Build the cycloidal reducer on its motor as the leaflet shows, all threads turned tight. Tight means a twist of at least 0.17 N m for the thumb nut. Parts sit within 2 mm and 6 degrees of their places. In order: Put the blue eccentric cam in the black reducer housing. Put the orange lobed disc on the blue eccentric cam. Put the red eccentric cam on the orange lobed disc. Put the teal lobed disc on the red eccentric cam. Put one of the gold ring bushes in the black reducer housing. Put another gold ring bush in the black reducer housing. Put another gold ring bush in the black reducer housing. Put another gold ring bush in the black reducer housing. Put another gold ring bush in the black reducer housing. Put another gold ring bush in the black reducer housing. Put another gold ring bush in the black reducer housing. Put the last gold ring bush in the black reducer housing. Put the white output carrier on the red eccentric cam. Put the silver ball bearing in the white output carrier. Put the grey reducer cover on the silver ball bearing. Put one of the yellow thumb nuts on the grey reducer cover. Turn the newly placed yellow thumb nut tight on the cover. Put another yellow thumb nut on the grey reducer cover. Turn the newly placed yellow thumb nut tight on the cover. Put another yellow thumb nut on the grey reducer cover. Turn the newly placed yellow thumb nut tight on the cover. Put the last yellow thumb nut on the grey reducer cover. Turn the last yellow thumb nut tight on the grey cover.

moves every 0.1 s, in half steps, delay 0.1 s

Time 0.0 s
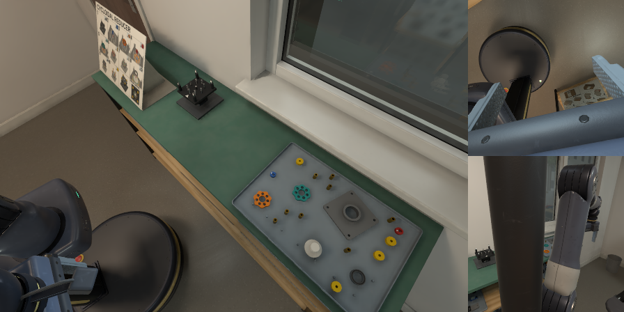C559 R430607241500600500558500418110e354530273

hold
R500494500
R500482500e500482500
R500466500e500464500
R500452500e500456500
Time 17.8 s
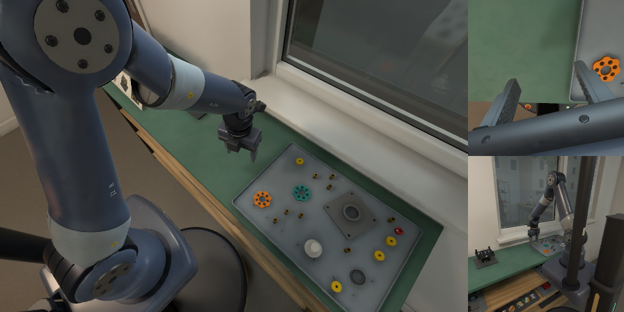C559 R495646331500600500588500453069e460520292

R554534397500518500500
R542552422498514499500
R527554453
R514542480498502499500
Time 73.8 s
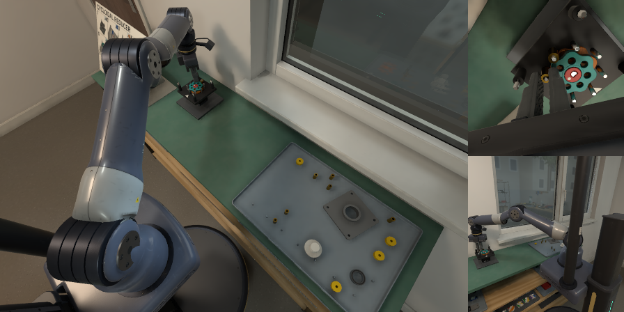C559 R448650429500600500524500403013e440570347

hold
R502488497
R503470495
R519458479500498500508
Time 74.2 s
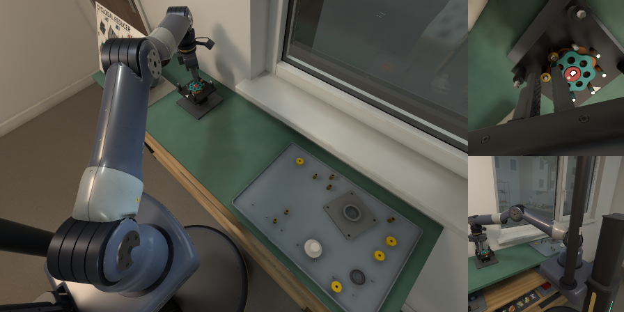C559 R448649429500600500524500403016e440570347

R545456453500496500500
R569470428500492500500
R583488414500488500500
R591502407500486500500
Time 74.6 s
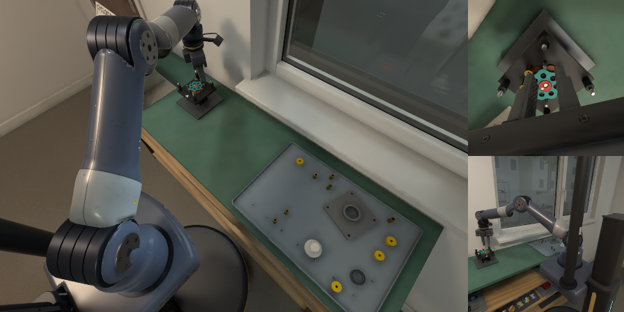C559 R459642418500600500528500404024e444556340

R591508407500486500500
R591510407498486499500
R592510408498484499500
R592512408500484500500
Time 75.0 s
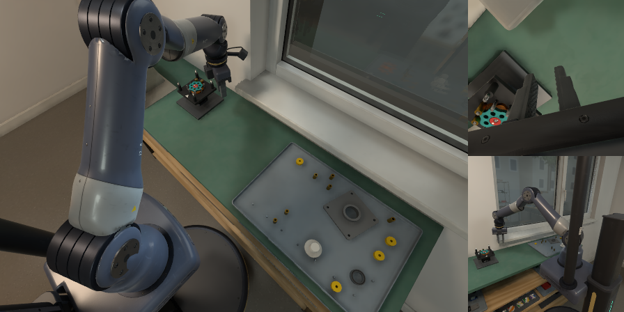C559 R479644398500600500539500408024e454544329

R592512408500484500500
R591510407498486499500
R592510405498486499500
R591510407500484500500
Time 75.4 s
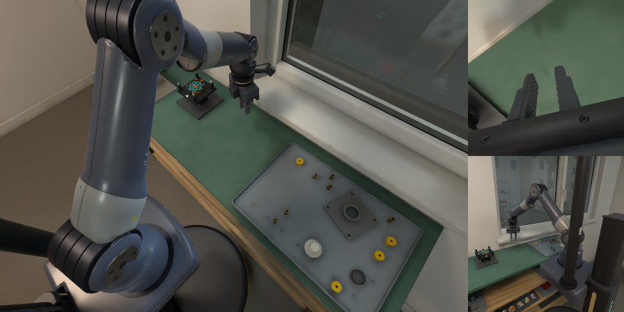C559 R499647378500600500549500413024e464538320

R592510408500484500500
R591512410498486499500
R590512409498486499500
R591512407500486500500
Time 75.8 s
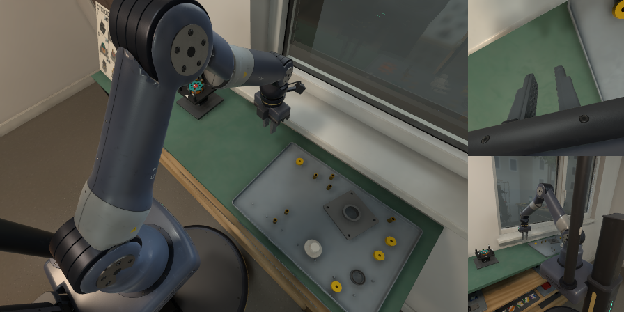C559 R520649359500600500559500419024e474537311

R592512408500484500500
R592512408498484499500
R590514409499486497500
R582520416501488498500
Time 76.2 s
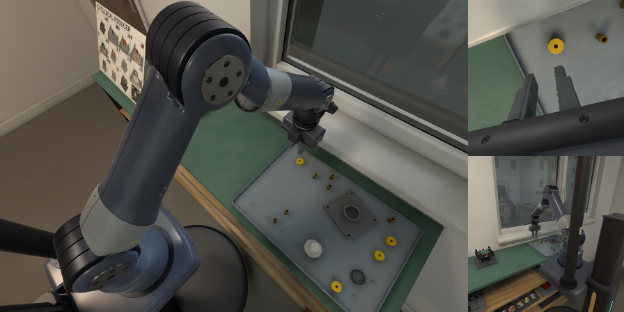C559 R540652339500600500568500427024e485539302

R570526430500492500500
R550530449498496499500
R525528474
R507518490
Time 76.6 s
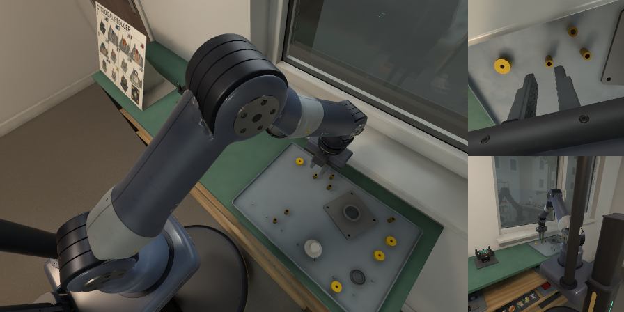C559 R553658326500600500572500430024e495544295

hold
R497500501
hold
hold
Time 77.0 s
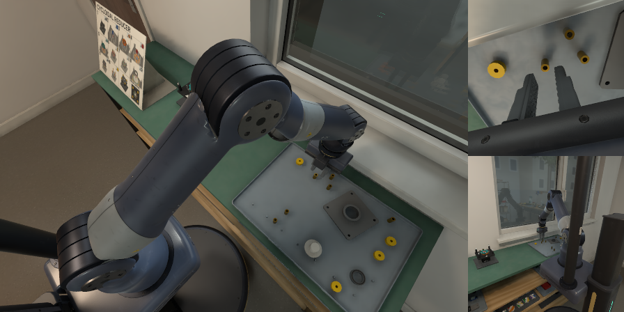C559 R554660325500600500572500430024e496546295

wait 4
R500518500
R500536500
R498534499
R498522499
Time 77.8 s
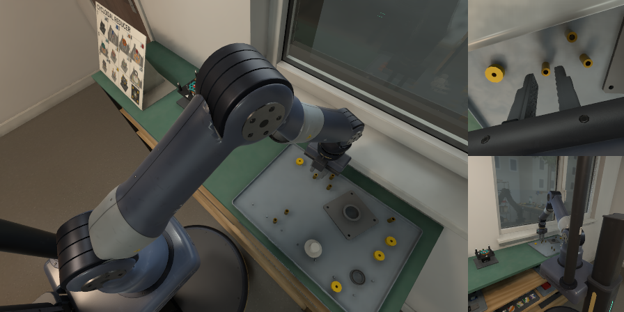C559 R554664326500600500572500430024e498548296

R498510499
R498504499
hold
R498498499500500500476
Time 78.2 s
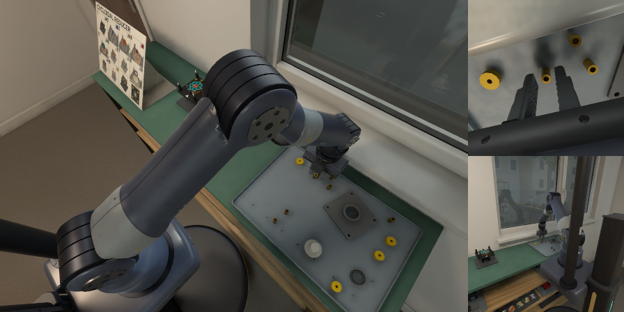C559 R554668326500600500572500430024e499550296

hold
hold
hold
hold
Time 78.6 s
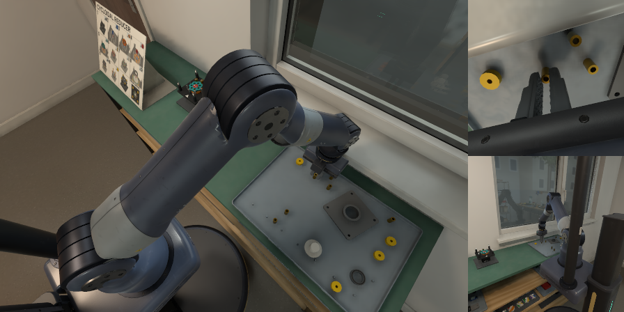C559 R554668326500600500572500430011e499550297

hold
R497476501
R490454508
R462440530
R433440556
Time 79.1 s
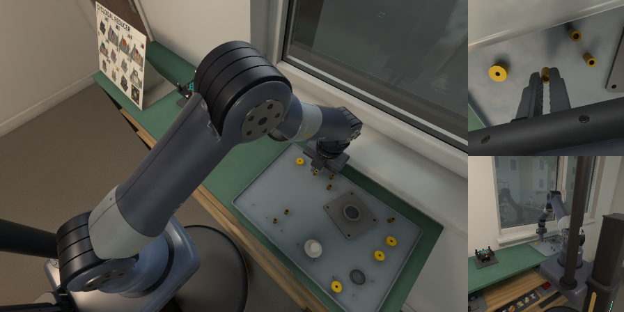C559 R552661327500600500572500430011e497547296

R413452576
R405466585
R402474586
R402476586
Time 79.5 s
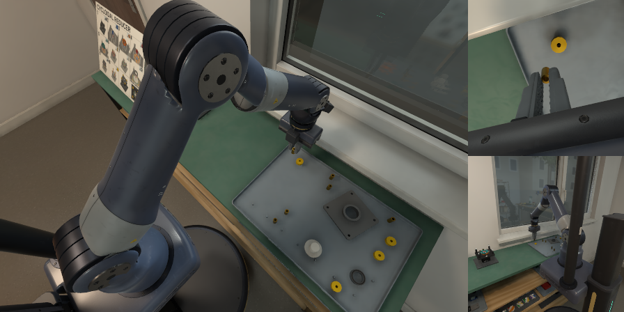C559 R533652344501600499572499430011e485538302

R402476586
R402478586
R402478586
R401476587
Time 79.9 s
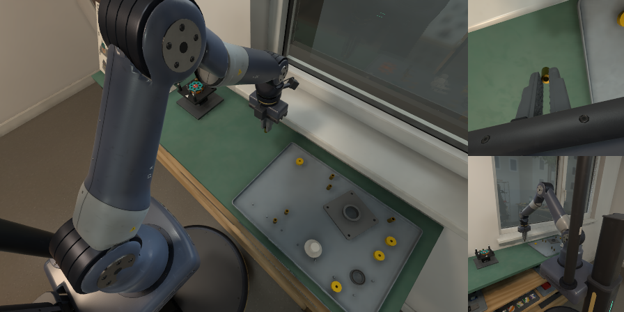C559 R512647363501600499572499430011e472535310

R402476586
R402476586
R403478584
R405476585
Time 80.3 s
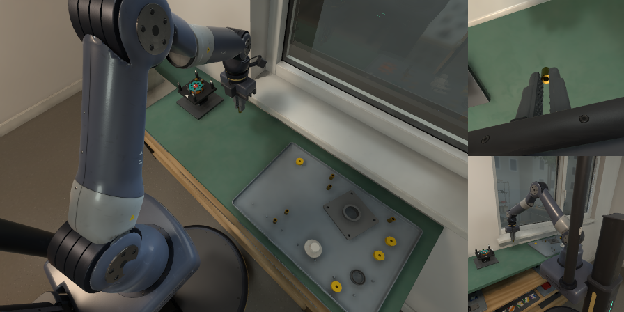C559 R490642383501600499572499430011e461535318

R404476587
R402476586
R403476584
R405478585
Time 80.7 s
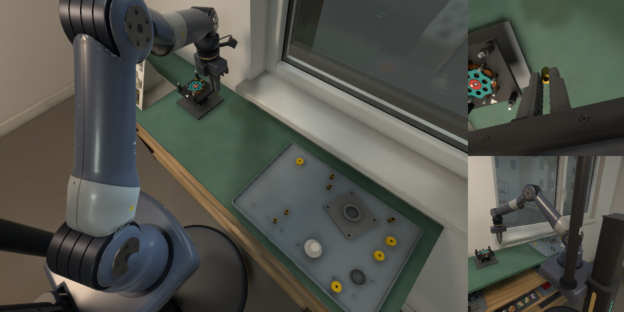C559 R469637402500600499572499430011e450540327

R405480585
R407484582
R421496569
R439508553
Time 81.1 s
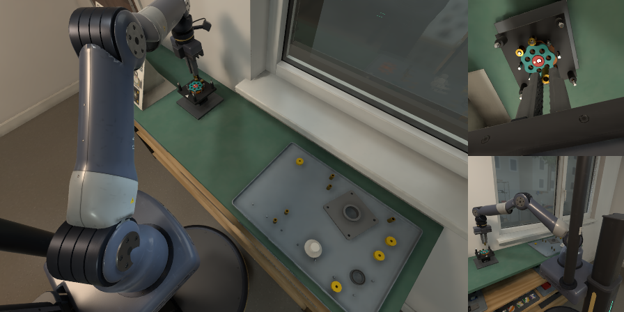C559 R448634421500600499572499430011e440552338

R466516528
R486518510
R497514501
R499510497
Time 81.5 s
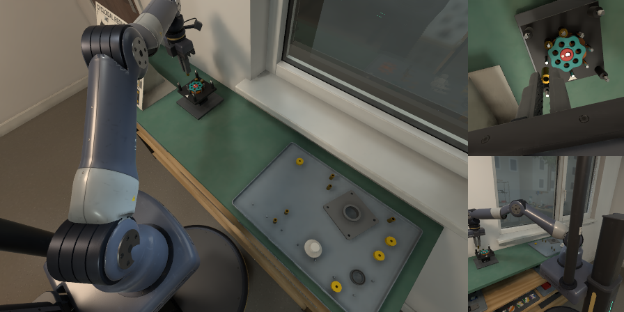C559 R441638427500600499572499430011e436562344

hold
R501500498
R501498498
hold
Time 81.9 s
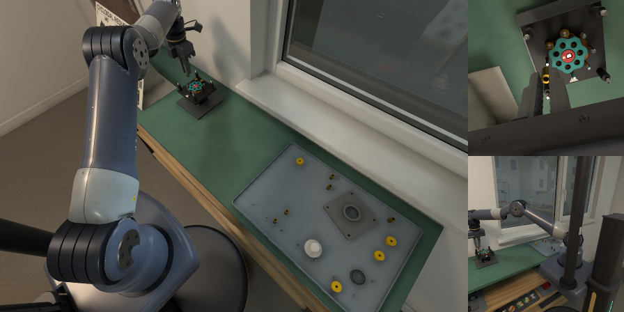C559 R441639427500600499572500430011e436562344

hold
hold
hold
R501496496
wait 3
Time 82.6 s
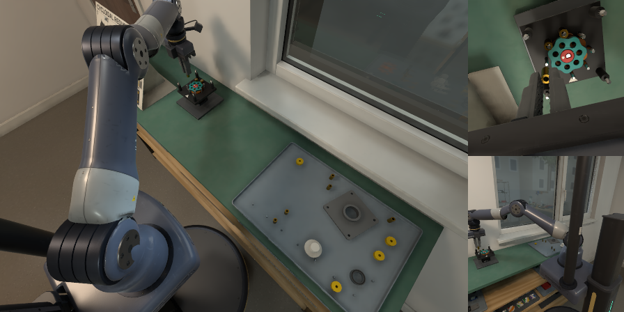C559 R442639426500600499572500430011e436562344

R502510497
R501522496
R501524496
R499520497
R501520498
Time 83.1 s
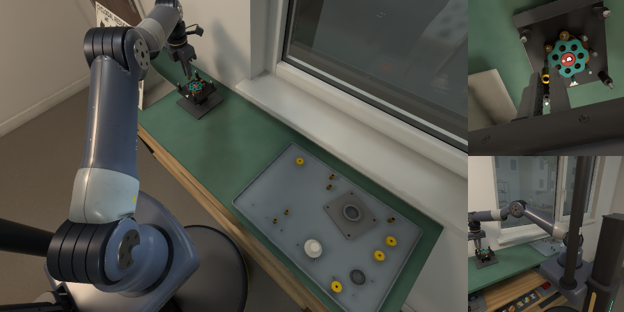C559 R442643426500600499572499430011e437563344

R501520498
R501518496
R499518497
R499516497
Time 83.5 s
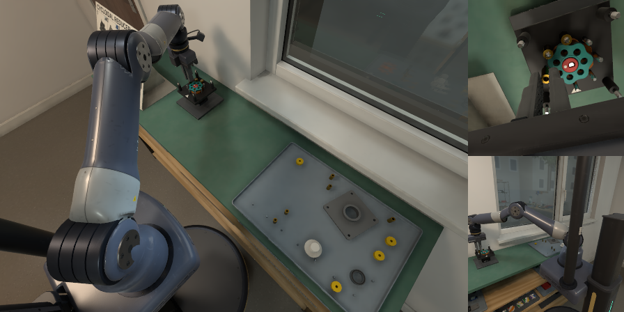C559 R442647426500600499572499430011e437565345

R499510497
R499504497
hold
hold
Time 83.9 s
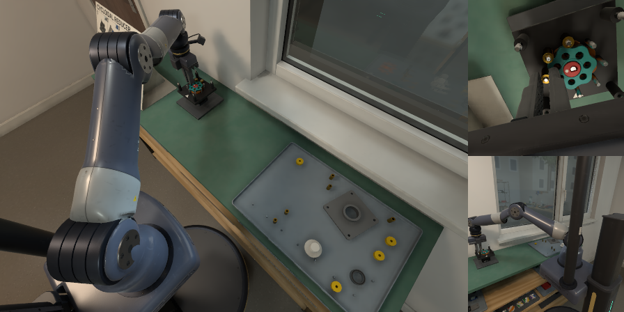C559 R442650426500600499572499430011e437566345

R501498498502500501510
R501498498502500501505
hold
hold
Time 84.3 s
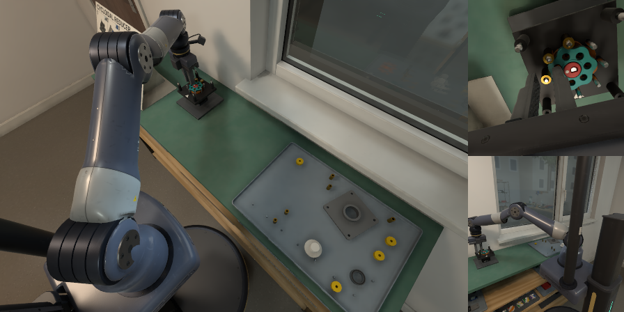C559 R442650426500600500572500430016e437566345

R501494496
R501480496
R507462490500500500508
R533456467
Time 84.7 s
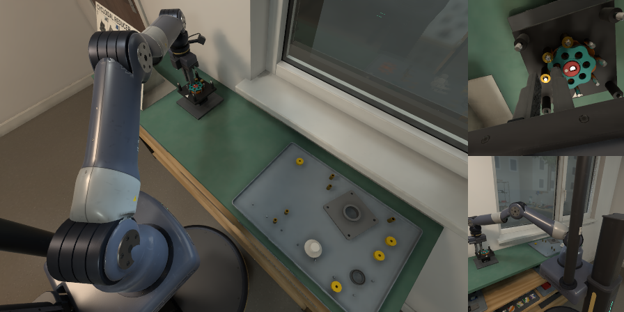C559 R442649426500600500572500430016e437565345

R561460440
R583476421
R592496413
R597506409
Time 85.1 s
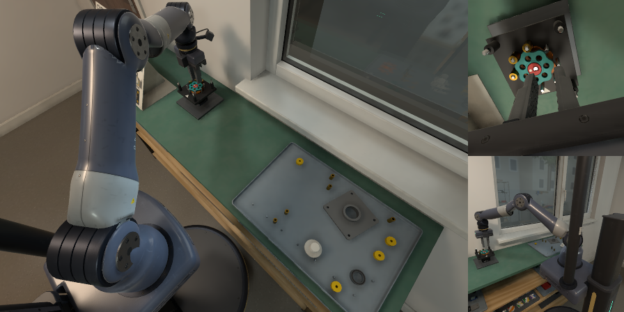C559 R454641416500600500572500430024e443551337

R594508409
R594510409
R595510408
R597510409
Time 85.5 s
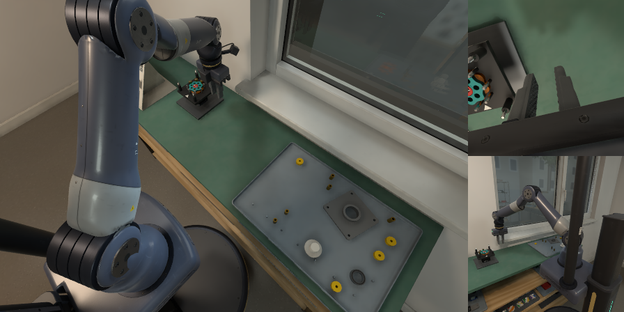C559 R475644396499600500572501430024e453540327

R596510410
R594510409
R595510408
R597508409
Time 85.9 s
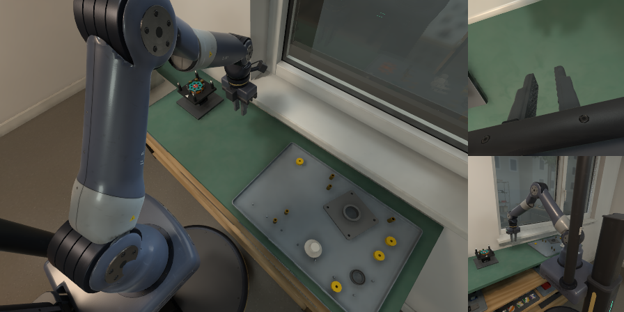C559 R496646377499600500572501430024e463536317

R596508410
R596510410
R593512411
R594512409
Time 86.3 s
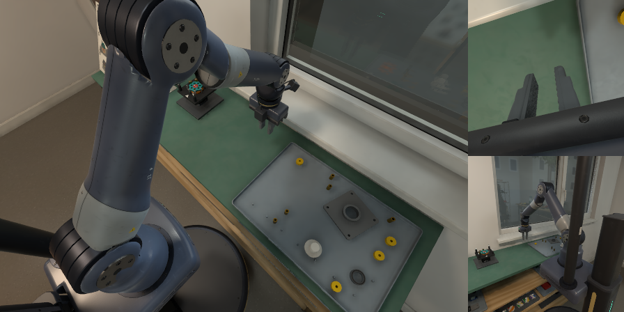C559 R517648357499600500572501430024e474535308

R596510410
R597508409
R593510411
R595512412
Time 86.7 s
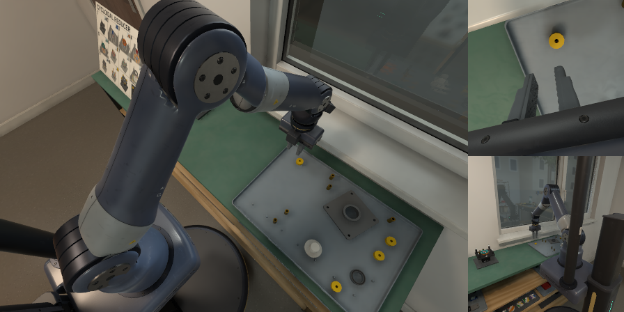C559 R538651338499600500572501430024e485537300

R592516415
R581522425
R562530438
R537530465
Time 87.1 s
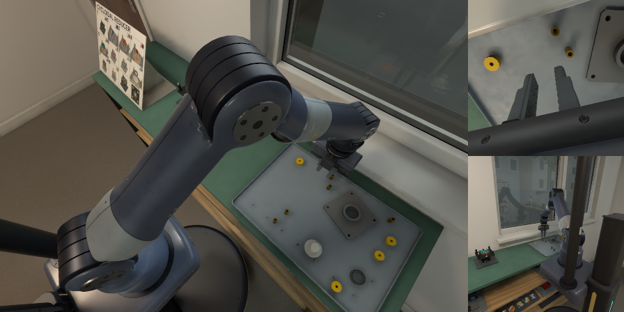C559 R558655320499600500572501430024e497544291

R515522486
R502512497
hold
hold
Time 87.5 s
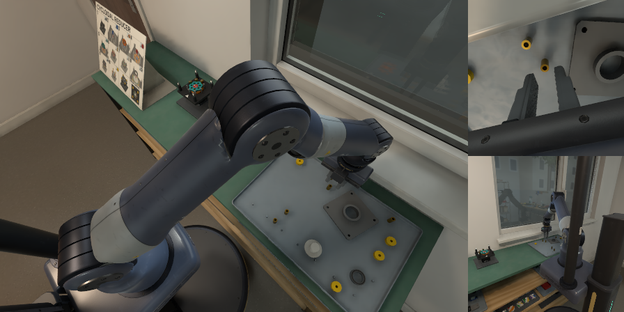C559 R563660315500600500572500430024e501549289

hold
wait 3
R497498501
hold
hold
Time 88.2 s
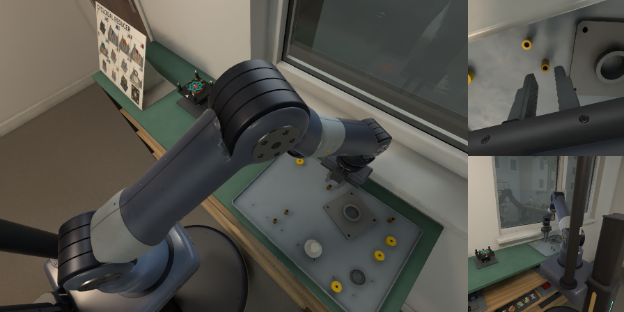C559 R563660315500600500572500430024e501549289

hold
R498518499
R498534499
R500534500
R500524500
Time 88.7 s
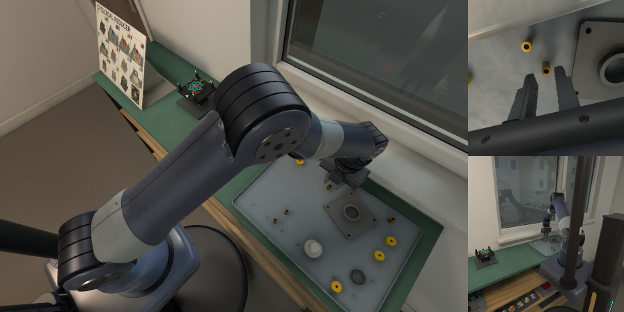C559 R563664315500600500572500430024e502551290

R498512499
hold
hold
R498498499500500500476
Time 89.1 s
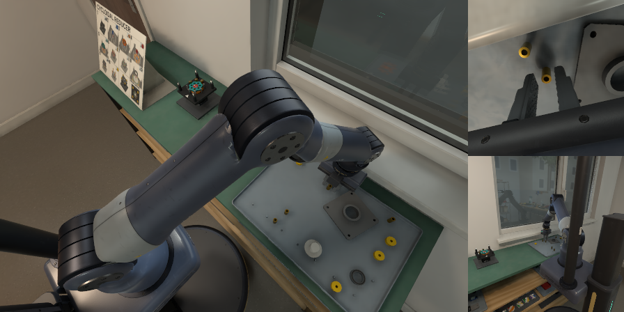C559 R563668316500600500572500430024e504553291

hold
hold
hold
hold
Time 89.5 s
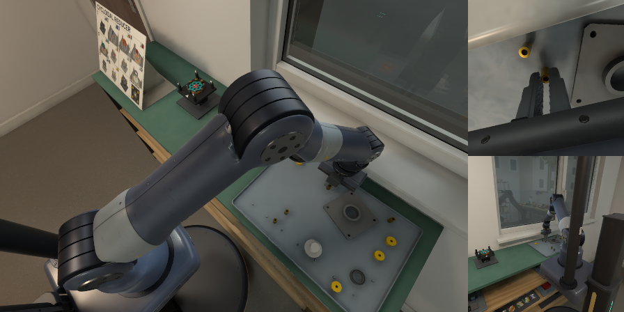C559 R563668316500600500572500430010e504553291

hold
R497478501
R491456506
R464442528501498498500
R434442554500496500500
R412450571500494500500
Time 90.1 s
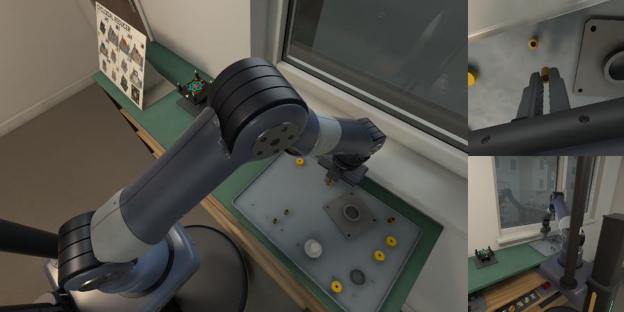C559 R560660318500600500572500431010e499547291

R403466577500492500500
R400474582500490500500
R402478583499490502500
R403480581501492503500
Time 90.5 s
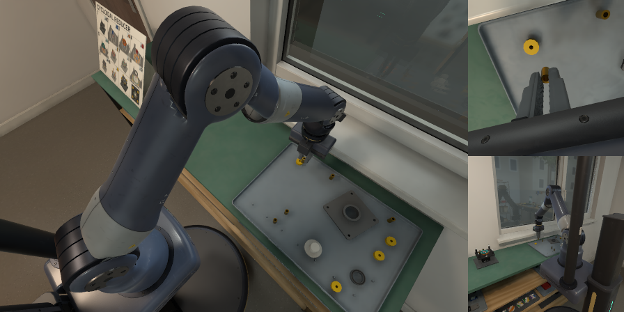C559 R540652335501600500576499435010e486537298

R400480582502492501500
R400478582502492501500
R401478580500492500500
R402478583500490500500
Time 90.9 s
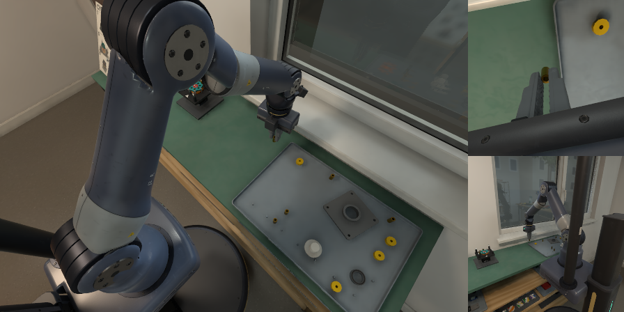C559 R518648353500600500580500440010e474533306

R402480583502490501500
R403480581502492501500
R403478581502492501500
R401478580502492501500
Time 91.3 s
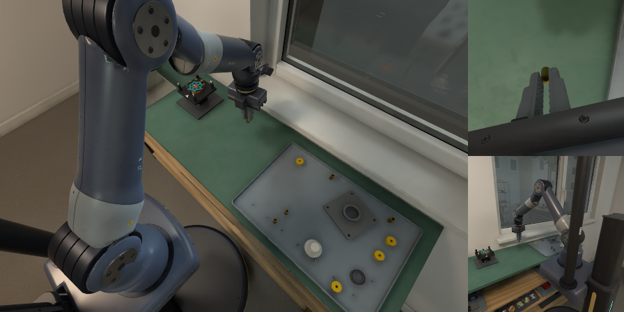C559 R497643372501600500584499445010e462532314

R403478581502492501500
R403478581500490500500
R403478581500490500500
R404478580502492501500
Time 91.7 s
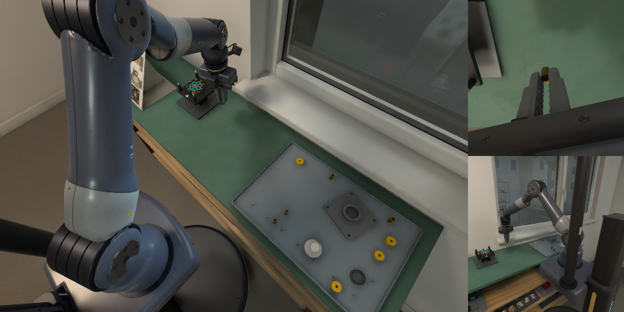C559 R475639390501600500587499451010e452535322

R403478581502492501500
R404482580502492501500
R405486578502492501500
R417496567500494500500
